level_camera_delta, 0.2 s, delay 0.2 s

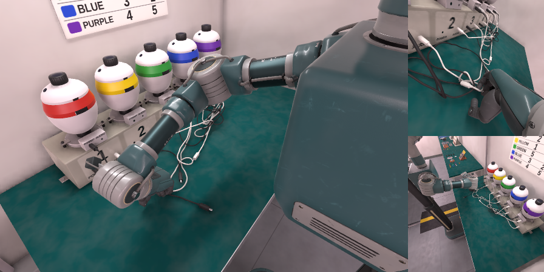R -162 523 391, -14 99 8, 50 0 87, 12, tips 17 28 107, 17 65 108, 7 44 75, -10 40 66, -22 39 59. Base. Camera 538, -2 62 78, 100 3 0

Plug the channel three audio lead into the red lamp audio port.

R502494499500500500500t500500500i500500500m499500500r500500500l500500500 B500500500
